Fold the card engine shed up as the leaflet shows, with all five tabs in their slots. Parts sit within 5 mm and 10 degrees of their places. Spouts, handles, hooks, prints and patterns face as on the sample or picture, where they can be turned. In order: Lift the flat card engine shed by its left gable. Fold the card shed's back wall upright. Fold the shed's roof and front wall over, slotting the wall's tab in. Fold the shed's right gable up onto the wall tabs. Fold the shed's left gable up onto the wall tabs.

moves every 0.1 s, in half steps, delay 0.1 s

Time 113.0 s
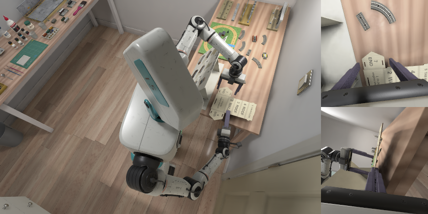C564 R583762366529503596516598492001e513729255 L586759402498600495589500455103e532668450

R511498478478502456500 L530488477476502512460
R511498476474504451500 L530496473475502514460
R510500473471504446500 L529500467475502514460
R507500473469502442500 L529500461476502512473
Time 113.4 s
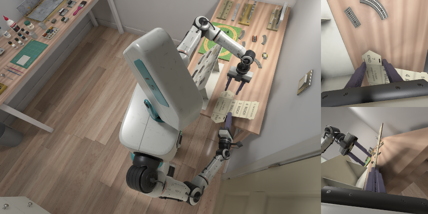C564 R585761362533509594547585475001e512729250 L592756397488597479588501453049e538667447

R507500473469504442500 L526504462476502512500
R506502475467504443500 L521506461477502510500
R508504476469504447500 L520506460479502512500
R508506476473502453500 L518508459480504510500e542508464
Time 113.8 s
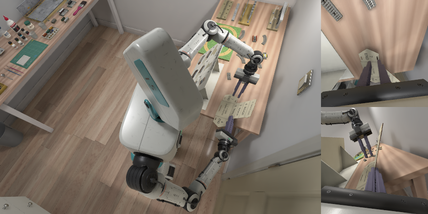C564 R587761356541515590576548457001e508730244 L598757389478590462587500452022e548669441

R506510475475502459500 L517512460480504510500e537516463
R507508478479504467500 L516512462481502508500e533524465
R506510485485502476500 L512514464483502510500
R506512489489502482500 L512512467486502509500
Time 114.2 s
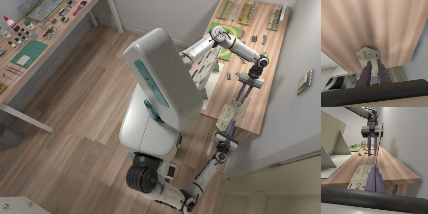C564 R588763351548517586585514449001e504732242 L602759380470581449586500449022e556673432

R505514494492502487500 L509512474491500506500
R501512498494500491500 L505508484493500502500
L500504493
L501502498
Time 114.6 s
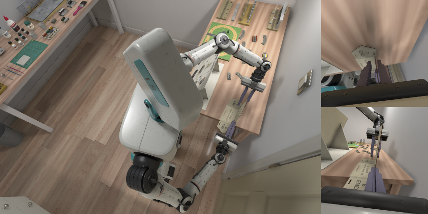C564 R589764349551516584586501448001e501734244 L604761374466575443586500448022e561678426

hold
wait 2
L500502500
hold
L498510493
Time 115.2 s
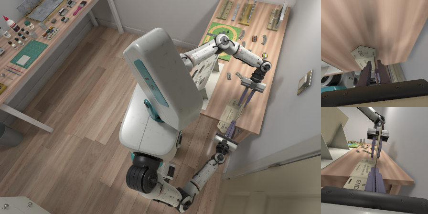C564 R589764349551516584586500448001e501734244 L604762374466574443586500448022e561678426

L495520486
L492524481
L492524481500500500478
L492518487
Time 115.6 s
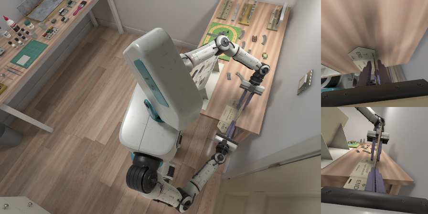C564 R589764349551516584586500448001e501734244 L602766371466574443586500448022e561679425

L496508492
L498502499
hold
L502502501
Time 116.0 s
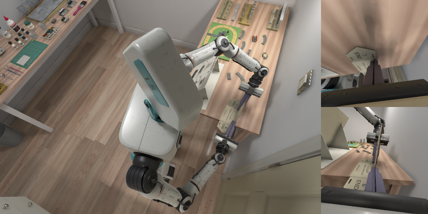C564 R589764349551516584586500448001e501734244 L601767369466574443586500448001e561680425

hold
hold
hold
R498508499499500502517
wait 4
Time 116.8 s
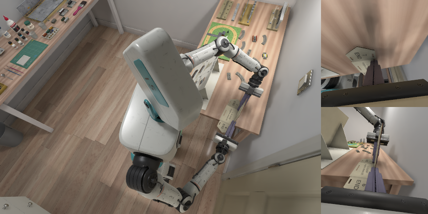C564 R589765349551517584585500448009e501734244 L601767369465574443586500448001e562681425

hold
R498496496500500503500 L500500500500500500500
R494494485504502508500 L500502500
R486492475509502514500
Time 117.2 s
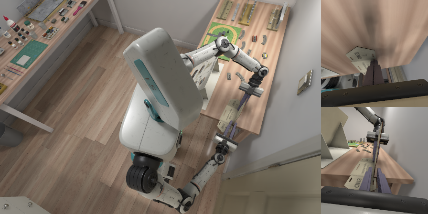C564 R589765348551518584585502448018e501734243 L602767370465574442586500448001e562681424

R483486470514504521500 L498504499
R486478475521506533500
R491474486529510549500 L500506500
R498470493538514563500
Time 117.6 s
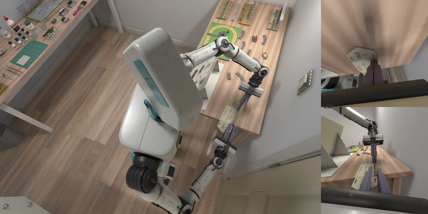C564 R585761343551517584580526446018e500731235 L601767369465574442586500448001e562681424

R500468497547516575500
R498468499551516583500
R500468500551516585500
R502464501553516587500
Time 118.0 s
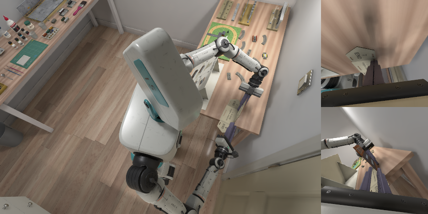C564 R585754342551517584541581458018e505725228 L602767369465574442586500448001e562681424

R500464500556518589500
R501464498558518590500
R502464501559518591500
R500464503558516590500
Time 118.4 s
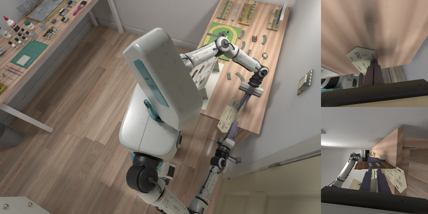C564 R585746342551516585473596498018e509720225 L602767369465574442586500448001e562681424

R502466501554516585500
R503470500550514580500
R502474501546512572500
R503478502539510564500
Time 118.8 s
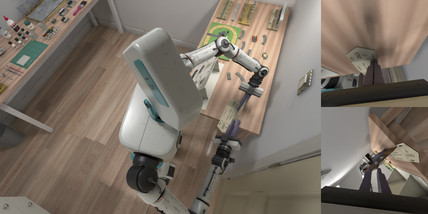C564 R585739342551514585424554537018e510717223 L602767369465574442586500448001e562681424

R502480504536510559500
R504484505530508550500
R502490504523506537500
R503492502513504522500
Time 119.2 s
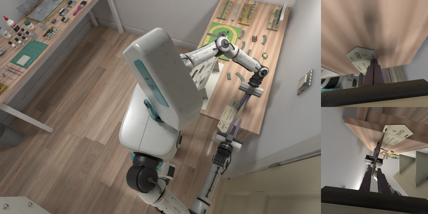C564 R586735343551514585414508550018e511717223 L602767369465574442586500448001e562681424

R500498503506502509500
hold
hold
hold
R505502506
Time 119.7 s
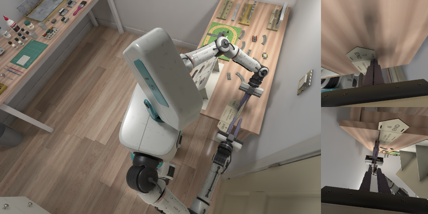C564 R586734343551514585414500552018e510718223 L602767369465574442586500448001e562681424

R509502514500500500497
R513502522
R515504526
R513504522
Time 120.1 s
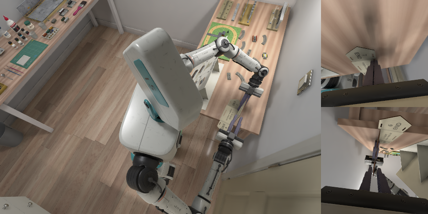C564 R587735346551514585414500552018e512718226 L602767369465574442586500448001e562681424

R511504516
R506502509500500500497
hold
R502500501500500500497
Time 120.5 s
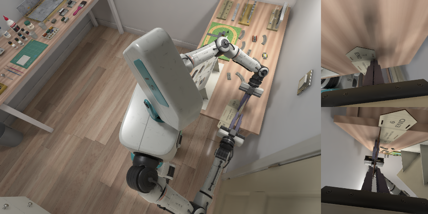C564 R589735350551514585414500552012e514719230 L602767369465574442586500448001e562681424

hold
R500500500500500500497
hold
hold
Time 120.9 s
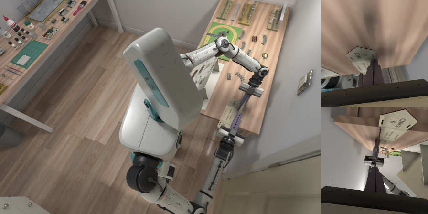C564 R589735350551513585414500552002e514719230 L602767369465574442586500448001e562681424

hold
hold
R495500504494500488500
R487500508487500470500
R478502513481498451500
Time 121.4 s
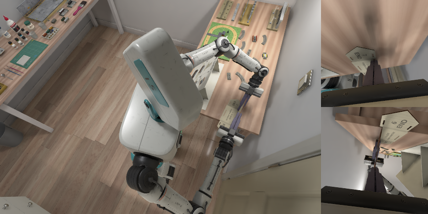C564 R589735351552513584415508552002e513720230 L602767369465574442586500448001e562681424

R475504516477496440500
R471508519475494434500
R470512520472492427500
R467518521465490419500
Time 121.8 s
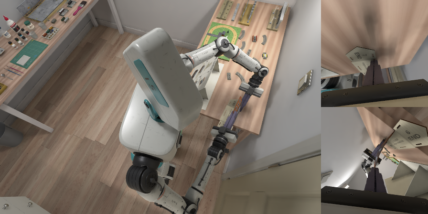C564 R583736354553504585428555543002e506728234 L602767369465574442586500448001e562681424

R467524521462488414500
R468530519457484411500e502502507
R471536519453482413500
R476540515452482417500
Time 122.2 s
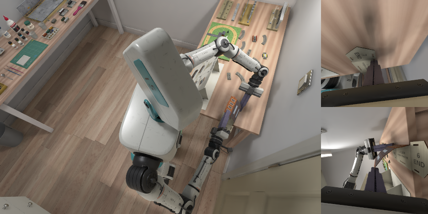C564 R576742358545498589477596513002e502731237 L602767369466574442586500449001e562681424

R482542511451482421500
R490540507452484427500
R494540505451484431500
R496540502449486435500
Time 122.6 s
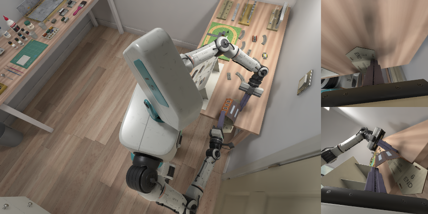C564 R572751361535508593536591479002e507729237 L602767369466574442586500449001e561681425

R500536500448488439500
R504534498450490443500
R508530496453492445500
R509526494459494452500
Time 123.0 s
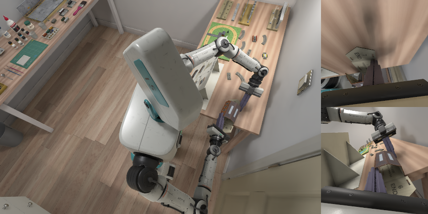C564 R572759361536526590573551455002e517720235 L602767369465573442586500449001e562681424

R509520494463496460500
R509518494469498465500
R509514494475498469500
R506512495480500477500
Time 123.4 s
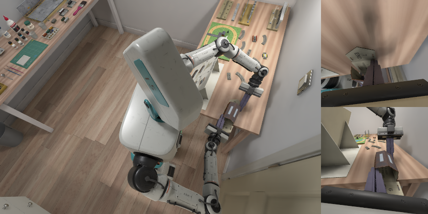C564 R574763359544535582585513449002e528707237 L602767369465573442586500448001e562681424

R505508496485500484500
R504504498
hold
hold
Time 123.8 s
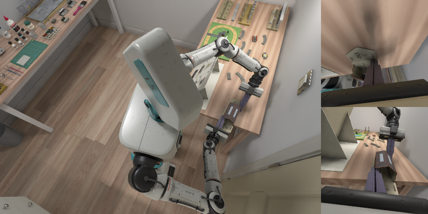C564 R575764359548537580586500448002e531703240 L602767369465573442586500448001e562681424

hold
R500504500
R500506500
R500508500
R502510501
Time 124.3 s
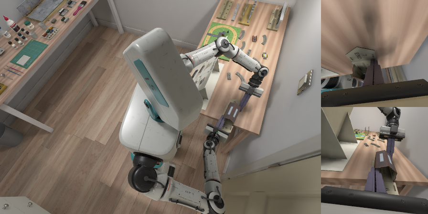C564 R575764359548537580586501448002e531704240 L602767369465574442586500448001e562681424

R503510500
R500510500
R500510500498500499500
R500508500
